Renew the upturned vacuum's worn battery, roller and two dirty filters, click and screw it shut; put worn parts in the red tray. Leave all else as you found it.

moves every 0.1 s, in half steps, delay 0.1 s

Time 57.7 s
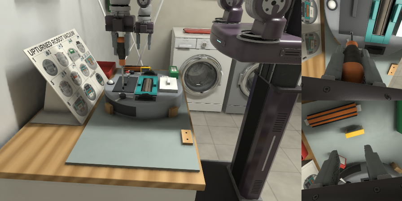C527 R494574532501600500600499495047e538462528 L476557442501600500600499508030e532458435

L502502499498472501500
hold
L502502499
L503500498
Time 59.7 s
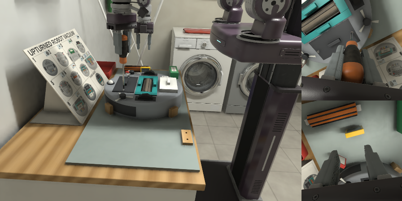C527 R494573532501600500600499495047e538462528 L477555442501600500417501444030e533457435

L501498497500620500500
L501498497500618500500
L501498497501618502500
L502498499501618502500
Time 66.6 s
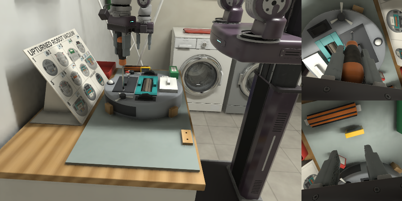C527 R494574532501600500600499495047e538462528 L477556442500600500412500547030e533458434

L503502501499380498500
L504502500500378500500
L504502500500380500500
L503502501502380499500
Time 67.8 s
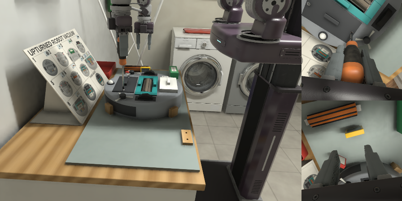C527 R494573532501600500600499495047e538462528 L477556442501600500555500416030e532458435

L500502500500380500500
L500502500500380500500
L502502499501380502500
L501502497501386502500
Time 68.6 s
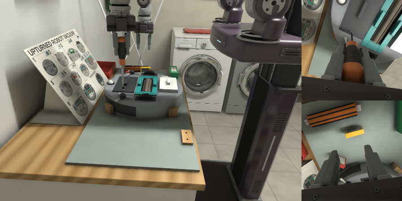C527 R494574532501600500600499495047e538462528 L476556442501600500598499520030e532458435

hold
hold
L502494499
L502486499500508500500
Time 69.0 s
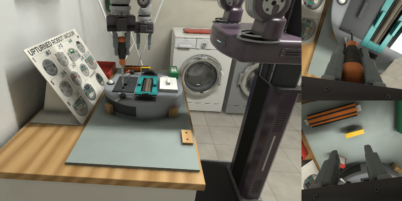C527 R494574532501600500600499495047e538462528 L476556442501600500598499521030e532458435

L503484501500548500500
L504492500500592500500
L506496501500614500500
L504498500500618500500
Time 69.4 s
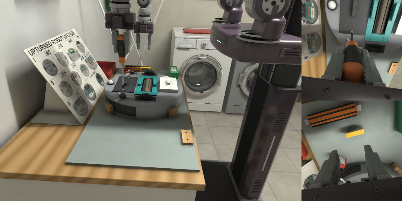C527 R494573532501600500600499495047e538462528 L477554442501600500594499465030e533457435

L504498500500618500500
L504498500500618500500
L504498500500618500500
L503498498500618500500
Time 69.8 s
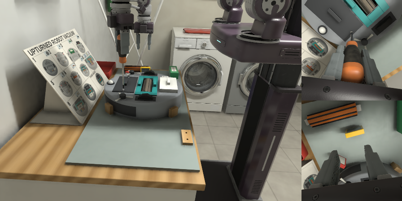C527 R494574532501600500600499495047e538462528 L477555442501600500533500406030e533457435

L503498498500618500500
L503498498500618500500
L503498498500618500500
L502498499500620500500
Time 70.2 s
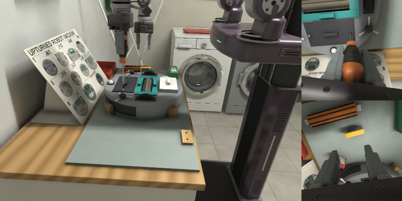C527 R494574532501600500600499495047e538462528 L477555442501600500439501421030e533457435

L502498499501618502500
L501498497499618503500
L502496496498618501500
L502496499500618500500
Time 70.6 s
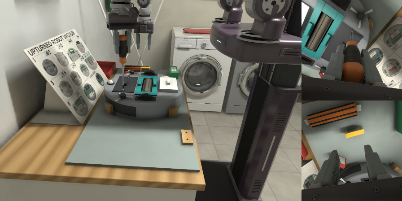C527 R494573532501600500600499495047e538462528 L477555442501600500401501485030e533457435

L502498499500620500500
L501498497500620500500
L500498500500618500500
L500498500501616502500
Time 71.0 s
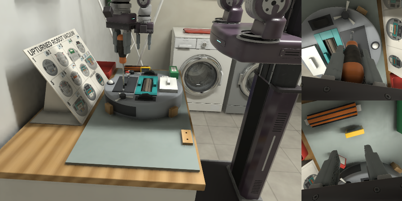C527 R494574532501600500600499495047e538462528 L477554441501600500426501567030e533457435

L500498500501618502500
L502500499501610502500
L502506499500570500500
L502514499500518500500
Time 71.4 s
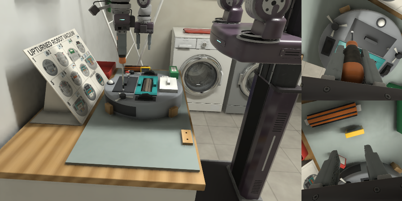C527 R494573532501600500600499495047e538462528 L477555441501600500489500599030e533458434

L503510501500460500500
L503504498500414500500
L503502498500394500500
L504502500500390500500
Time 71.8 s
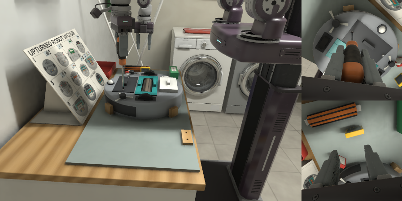C527 R494573532501600500600499495047e538462528 L477556441501600501443500582030e532458434

L504502500500388500500
L504502500500388500500
L504502500500388500500
L504502500499388498500
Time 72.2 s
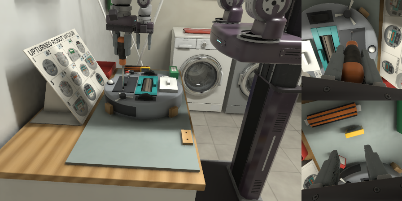C527 R494574532501600500600499495047e538462528 L477556442500600500401500515030e533458435

L503502501501388497500
L503502501502388499500
L504502500500388500500
L503502501500390500500
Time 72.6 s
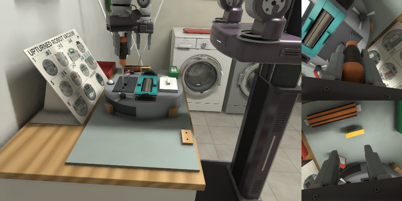C527 R494574532501600500600499495047e538462528 L477556442500600500422500438030e533458435

L503502501502388499500
L501502502502388499500
L501502502502388499500
L501502502500396500500
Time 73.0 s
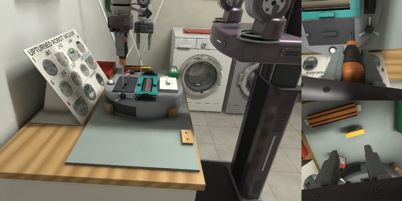C527 R494574532501600500600499495047e538462528 L477556442501600500492500400030e533458435

L503502501500434500500
hold
hold
hold
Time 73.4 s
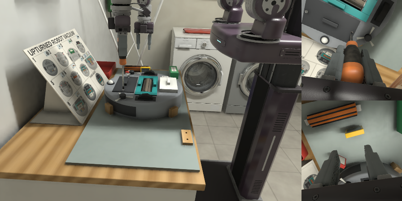C527 R494573532501600500600499495047e538462528 L477556442500600500520500402030e533458435

L503492501500498500500
L503486501500506500500
L503486498500544500500
L503492498500586500500
L503496498500606500500
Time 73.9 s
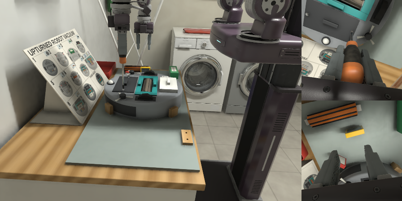C527 R494574532501600500600499495047e538462528 L477554442500600500498500400030e534457435

L502498499500608500500
L502498499500608500500
L503498498498610501500
L503498498498610501500
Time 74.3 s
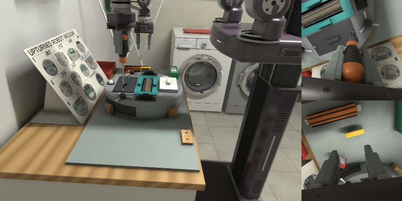C527 R494574532501600500600499495047e538462528 L477554442501600500426501432030e534457435

L502498499500608500500
L501498497500610500500
L501498497500610500500
L501498497500610500500
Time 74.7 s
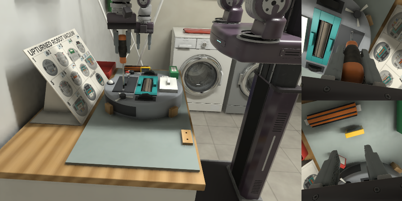C527 R494573532501600500600499495047e538462528 L477555442501600500400501508030e533457435

L502496499501608502500
L500496500501610502500
L500498500498610501500
L500498500498610501500
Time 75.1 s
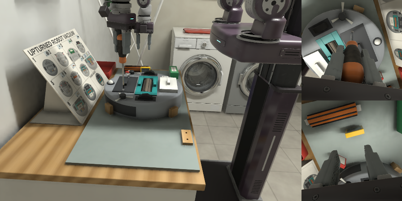C527 R494573532501600500600499495047e538462528 L477554441501600500437500578030e533457435

L500500500500602500500
L502506499500564500500
L503514501501516502500
L504510500501456502500
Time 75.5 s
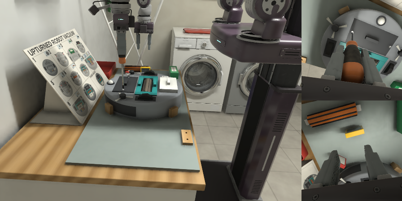C527 R494574532501600500600499495047e538462528 L476555441500600500490500600030e533458435

L504508500502410499500
L504508500502386499500
L504508500502382499500
L504508500502382499500
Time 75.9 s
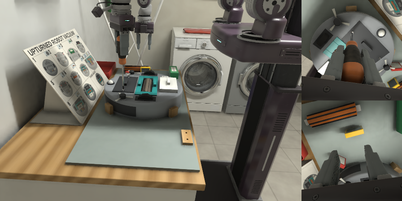C527 R494574532501600500600499495047e538462528 L477555441500600499432500574030e533458435

L504508500502380499500
L506508501502382499500
L504508502501382502500
L504508502501382502500
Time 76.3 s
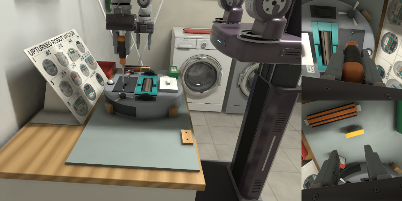C527 R494573532501600500600499495047e538462528 L477555442501600499400500497030e533458435

L503508501503382501500
L501508502503382501500
L501508502502382499500
L501508502500380500500
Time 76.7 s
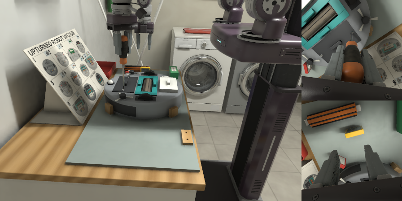C527 R494573532501600500600499495047e538462528 L477555442501600500438500422030e533458435

L500508500501380502500
L500508500501382502500
L500508500501382502500
L500508500501382502500
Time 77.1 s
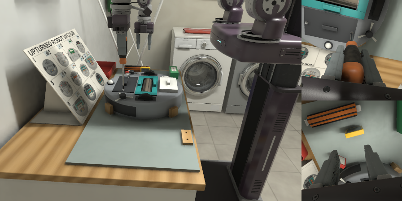C527 R494573532501600500600499495047e538462528 L477555442501600500519500402030e533458435

L501508497500382500500
L501508497500380500500
L501508497500380500500
L501508497498382501500
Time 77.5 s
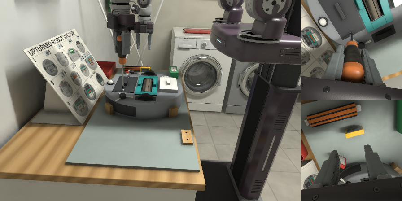C527 R494574532501600500600499495047e538462528 L477555443501600501587500451030e532458435

L502508496498382501500
L502508496500380500500
L502508496500388500500
L503508498499428498500
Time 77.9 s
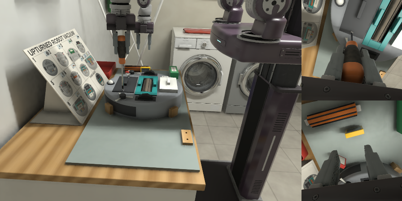C527 R494573532501600500600499495047e538462528 L476555442500600501590500543030e532458435

hold
hold
L505508497500498500500
hold
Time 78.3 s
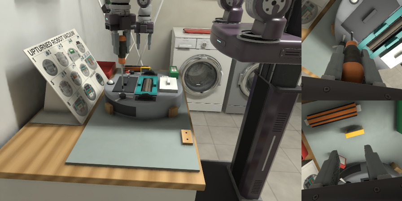C527 R494573532501600500600499495047e538462528 L476555442500600500585500552030e533458435

L503508498
L503504498499502498500
L504488500499512498500
L504470500499528498500
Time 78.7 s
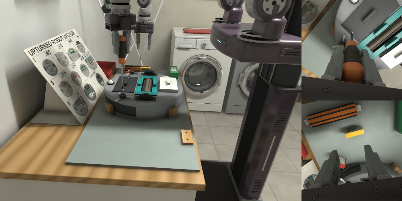C527 R494574532501600500600499495047e538462528 L476555442500600500586499551030e533458435

L503466501500560500500
L503476501500590500500
L504486500500604500500
L503490501500608500500
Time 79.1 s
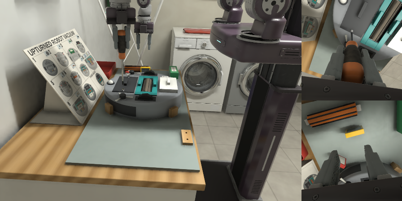C527 R494573532501600500600499495047e538462528 L477550442501600500600499503030e535455435

L503494501500608500500
L503494501500608500500
L504494500500608500500
L504496500500608500500
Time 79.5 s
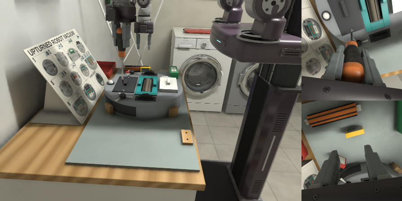C527 R494573532501600500600499495047e538462528 L477549442501600500571500430030e535455435

L504496500500608500500
L504496500500608500500
L503498498500608500500
L503498498498608501500
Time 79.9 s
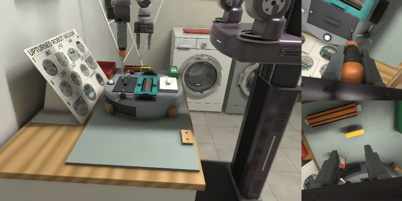C527 R494573532501600500600499495047e538462528 L477548442501600500499500400030e535454435

L503498498498608501500
L503498498500608500500
L503498498500608500500
L501498497500608500500
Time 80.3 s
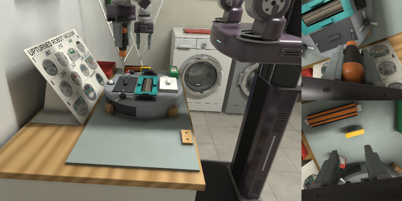C527 R494573532501600500600499495047e538462528 L477548442501600500427501432030e536454434

L501498497500608500500
L502498499500608500500
L502500499501608502500
L502500499501608502500
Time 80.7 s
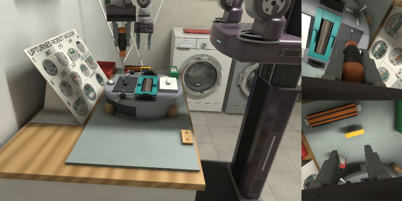C527 R494574532501600500600499495047e538462528 L477549442501600500400501505030e535455434

L502500499498608501500
L500502500498608501500
L500504500500608500500
L500506500501606502500
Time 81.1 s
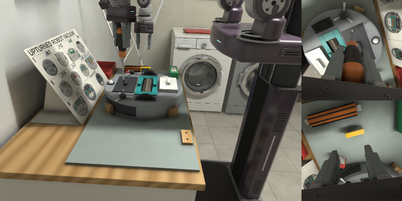C527 R494573532501600500600499495047e538462528 L477549442501600499434501575030e535455434

L502510499501590502500
L502512499500570500500
L502506499500540500500
hold
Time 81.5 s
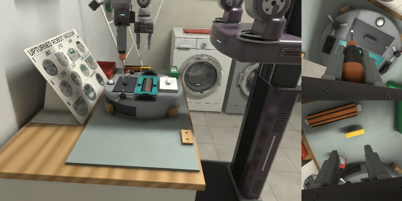C527 R494573532501600500600499495047e538462528 L477552442501600500489500599030e534456434

L502498499500502500500
hold
L503500501
L503508501
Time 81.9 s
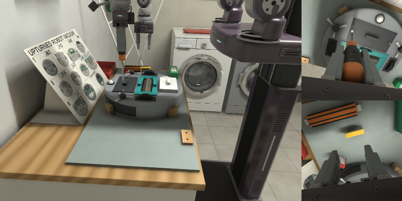C527 R494573532501600500600499495047e538462528 L476552442501600500491500600030e534456434

L503518501
L503520501
L503516501501494502500
L503508501500454500500
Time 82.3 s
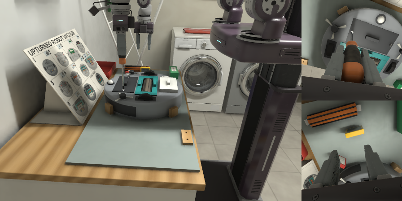C527 R494574532501600500600499495047e538462528 L476556442500600500490500599030e533458435

L503504498500410500500
L503504498500386500500
L503504498500382500500
L504504500500384500500
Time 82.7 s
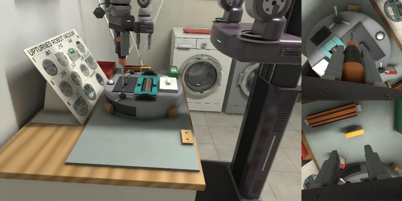C527 R494574532501600500600499495047e538462528 L477556442500600500425500566030e533458435

L506504498502382499500
L506504498502382499500
L504502500502384499500
L506502501501384497500
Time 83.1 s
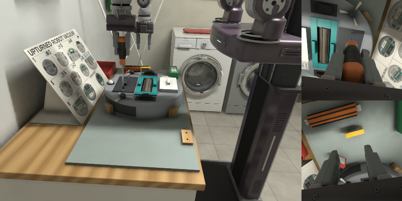C527 R494573532501600500600499495047e538462528 L477556442500600500401500486030e533458435

L506502501501382497500
L504502502502382499500
L504502502502382499500
L503502501502384499500
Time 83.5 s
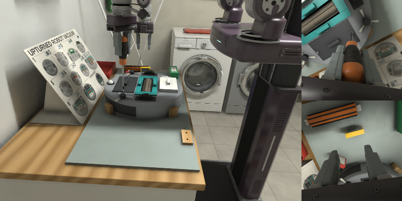C527 R494574532501600500600499495047e538462528 L477556442500600500447500415030e533458435

L503502501502384499500
L503502501502382499500
L503502501500382500500
L501502502500384500500
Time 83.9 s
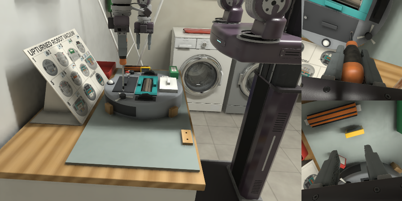C527 R494574532501600500600499495047e538462528 L477556442500600500530500405030e533458435

L501502502502384499500
L501502502503382501500
L502502499501382502500
L502502499500384500500
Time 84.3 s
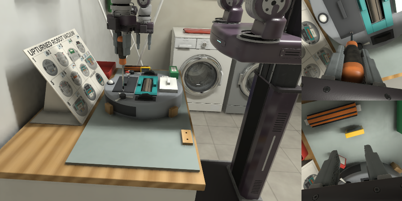C527 R494573532501600500600499495047e538462528 L477556442500600500592500461030e533458435

L502502499500384500500
L500502500500382500500
L502502499501390502500
L502502499501430502500
